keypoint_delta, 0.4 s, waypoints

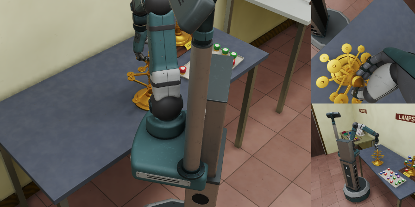R -26 972 1439, 44 80 41, -58 60 -55, 27, tips 15 25 124, 24 66 125, 6 68 126. Base. Camera 1240, 0 66 75, 100 0 0

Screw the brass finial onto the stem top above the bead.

R482501569535509338538492401t501511498i499495499m500493498 B500500500
